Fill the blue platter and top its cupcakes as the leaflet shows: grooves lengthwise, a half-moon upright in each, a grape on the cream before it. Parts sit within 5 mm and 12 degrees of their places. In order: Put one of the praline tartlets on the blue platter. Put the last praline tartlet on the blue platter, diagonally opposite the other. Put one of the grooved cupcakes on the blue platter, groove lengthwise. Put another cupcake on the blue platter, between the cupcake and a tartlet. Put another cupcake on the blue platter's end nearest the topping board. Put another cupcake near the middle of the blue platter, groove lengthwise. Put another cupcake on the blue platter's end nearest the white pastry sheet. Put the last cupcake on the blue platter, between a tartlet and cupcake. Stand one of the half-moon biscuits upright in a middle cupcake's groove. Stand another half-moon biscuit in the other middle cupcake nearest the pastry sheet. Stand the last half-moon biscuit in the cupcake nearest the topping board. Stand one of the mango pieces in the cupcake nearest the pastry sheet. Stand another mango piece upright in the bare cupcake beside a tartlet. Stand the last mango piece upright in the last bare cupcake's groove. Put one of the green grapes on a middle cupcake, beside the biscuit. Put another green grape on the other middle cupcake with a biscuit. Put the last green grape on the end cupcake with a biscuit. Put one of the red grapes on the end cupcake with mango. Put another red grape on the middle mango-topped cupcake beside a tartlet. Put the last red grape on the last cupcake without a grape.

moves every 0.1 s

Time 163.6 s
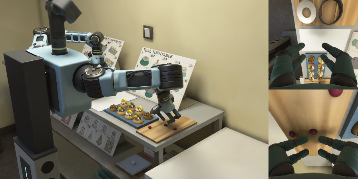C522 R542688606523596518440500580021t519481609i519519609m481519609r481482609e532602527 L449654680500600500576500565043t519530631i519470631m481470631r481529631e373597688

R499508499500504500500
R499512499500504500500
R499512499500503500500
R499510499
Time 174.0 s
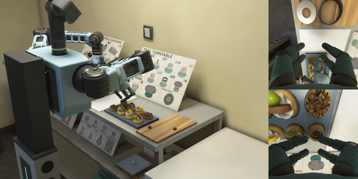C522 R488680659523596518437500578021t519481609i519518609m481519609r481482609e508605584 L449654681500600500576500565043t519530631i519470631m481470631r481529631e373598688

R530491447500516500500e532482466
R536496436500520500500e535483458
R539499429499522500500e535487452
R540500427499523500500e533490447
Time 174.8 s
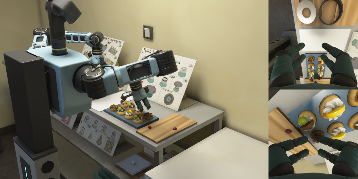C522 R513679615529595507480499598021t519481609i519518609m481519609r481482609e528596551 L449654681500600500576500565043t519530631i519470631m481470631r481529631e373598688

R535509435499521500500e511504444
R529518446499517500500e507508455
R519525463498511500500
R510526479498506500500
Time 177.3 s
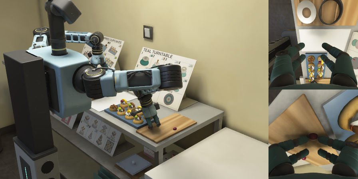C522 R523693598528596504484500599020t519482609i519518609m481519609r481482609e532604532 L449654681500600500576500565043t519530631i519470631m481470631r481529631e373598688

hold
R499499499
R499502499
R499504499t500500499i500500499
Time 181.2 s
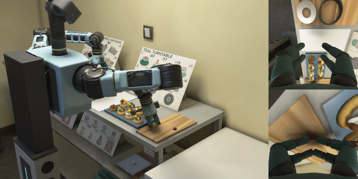C522 R523691598529596504484500599012t519486608i519514608m481506608r481494608e532603532 L449654681500600500576500565043t519530631i519470631m481470631r481529631e373598688

hold
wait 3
R499497499t500503499m500497499r500503499
R499494500
R499488501500499500500
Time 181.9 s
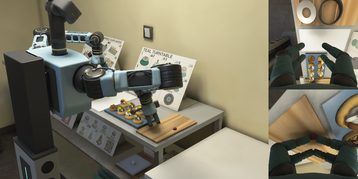C522 R523689598529596505484500599011t519486609i519514608m481506608r481494608e532603531 L449654681500600500576500565043t519530631i519470631m481470631r481529631e373598688

R497483504500498500500t500503498i500495498m500496498r500504498
R494479511500495500500
R491477520500491500500t500504498i500494497m500495497r500505497
R487480532500487500500t500504497i500493496m500494496r500506496e497488527
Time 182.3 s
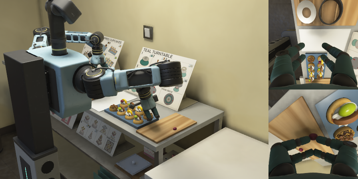C522 R521683603528596506478500597011t519487609i519514609m481506608r481494608e531601533 L449654680500600500576500565043t519530631i519470631m481470631r481529631e373598688

R483484541500483500500
R480490548500480500500t500505497i500492495m500493495r500507495
R479494550501479500500
R479497551501479500500t500506496i500491494m500492494r500508494
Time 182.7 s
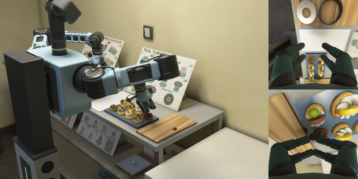C522 R516680616527596511460501592010t519487608i519513609m481506608r481495608e530598545 L449654681500600500576500565043t519530631i519470631m481470631r481529631e373598688

R479499550501479500500
R481500546501481500500t500507496i500490493m500491493r500509493e488503537
R483500539501483500500
R487500529501487500500t500507495i500488492m500490492r500510492
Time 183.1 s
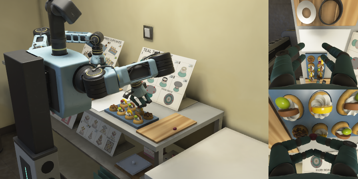C522 R509680634523596517439501579010t519487608i519513609m481505608r481495608e526599558 L449654681500600500576500565043t519530631i519470631m481470631r481529631e373598688

R491499519501491500500
Rt500508494i500487491m500489491r500511491
R499499503t500506496i500491494m500493494r500508494
Rt500504498i500494497m500496497r500505497
hold
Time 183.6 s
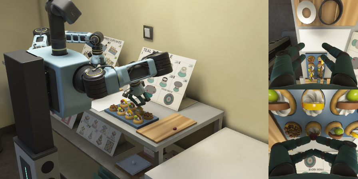C522 R508679638522596519435500576010t519487609i519513609m481506608r481495609e525600561 L449654681500600500576500565043t519530631i519470631m481470631r481529631e373598688

Ri500494496m500495497
hold
R499503499
R499509498
R499513498
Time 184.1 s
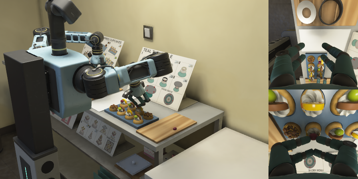C522 R508681638522596519435500576010t519487609i519513609m481506609r481495609e525600562 L449654681500600500576500565043t519530631i519470631m481470631r481529631e373598688

R499514498
R499511498
hold
hold
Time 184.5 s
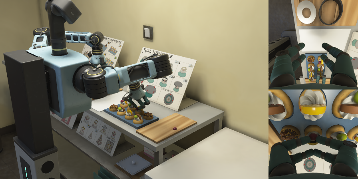C522 R507684637522596519435500576010t519487609i519513609m481506609r481495609e525602562 L449654681500600500576500565043t519530631i519470631m481470631r481529631e373598688

Ri500492495m500493495r500506495
Rt500505496i500491494m500492494r500507494
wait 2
Rt500504498i500494496m500495496r500505496
Rt500503498i500495497m500496497r500504497
Rt500501499i500498499m500499499r500501499
Rt500499500i500501500m500501500r500499500
Rt500497500i500503500m500503500r500497500
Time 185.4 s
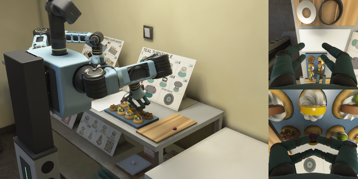C522 R507685637522596519435500576012t519486609i519514609m481507609r481493609e525603562 L449654681500600500576500565043t519530631i519470631m481470631r481529631e373598688

Rt500495500i500505500m500505500r500495500
Rt500493500i500507500m500511500r500489500
Rt500496500i500505500
Rt500500501i500501500
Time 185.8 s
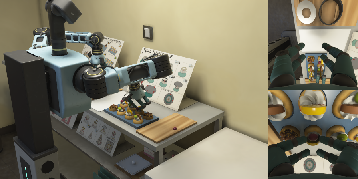C522 R507685637522596519435500576024t519480609i519520609m481517609r481484609e525603562 L449654681500600500576500565043t519530631i519470631m481470631r481529631e373598688

Rt500502500
Ri500498500
Rr500499500
hold
R501498498
R502491497500502500500
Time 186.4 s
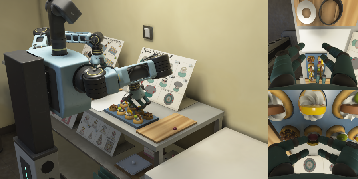C522 R507685637522596519435500576021t519482609i519519609m481518609r481482609e525603562 L449654681500600500576500565043t519530631i519470631m481470631r481529631e373598688

R506484492500506500500
R518483480500517500500e506488484
R531487465500529500500
R544493451500541500500
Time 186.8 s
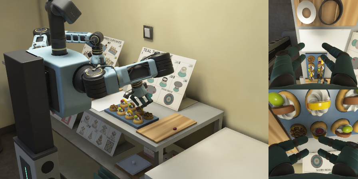C522 R512680632525596516447500585021t519482609i519518609m481519609r481481609e526600558 L449654681500600500576500565043t519530631i519470631m481470631r481529631e373598688

R552496442500549500500
R557498438500554500500e511499458
R558499436499556500500e509500456
R559500435499556500500e506500459
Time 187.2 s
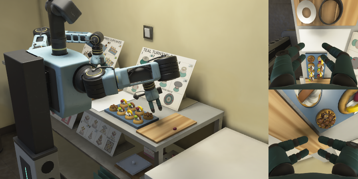C522 R530679613529596500502499600021t519482609i519518609m481519609r481481609e530599543 L449654681500600500576500565043t519530631i519470631m481470631r481529631e373598688

R558501436499555500500
R553508441499550499500
R545516450499543499500
R531524465499530499500
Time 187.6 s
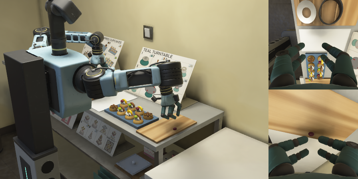C522 R548681593524596484556500583021t519482609i519518609m481519609r481481609e532601530 L449654680500600500576500565043t519530631i519470631m481470631r481529631e373598688

R518526480499517500500
R507519491
R502510496
hold
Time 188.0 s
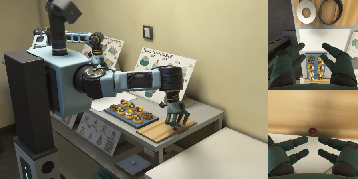C522 R552688588521596480568501573021t519482609i519518609m481519609r481481609e532604529 L449654681500600500576500565043t519530631i519470631m481470631r481529631e373598688

hold
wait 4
R499499500
hold
R499499500
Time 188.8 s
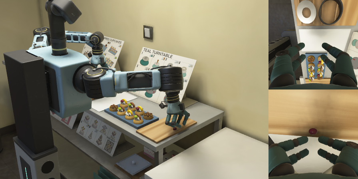C522 R552688588521596480568500574021t519482609i519518609m481519609r481481609e532604529 L449654681500600500576500565043t519530631i519470631m481470631r481529631e373598688

R499499500
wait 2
R499504500500499499500
R499508500500498499500
R499512500
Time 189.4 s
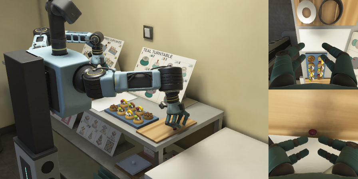C522 R552689589522596480567500574021t519482609i519518609m481519609r481481609e532605530 L449654681500600500576500565043t519530631i519470631m481470631r481529631e373598688

R499512499500498500500
R499511499e500502504
R499508499
hold
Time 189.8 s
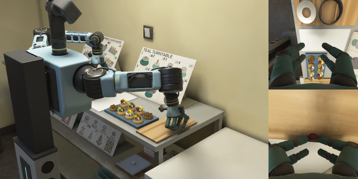C522 R552693589522596480566500575020t519482609i519518608m481519609r481481609e532606531 L449654681500600500576500565043t519530631i519470631m481470631r481529631e373598688

Rt500500501
Rt500499501i500501501
hold
Rt500499502i500501502
hold
R499501499
R499498498i500501502
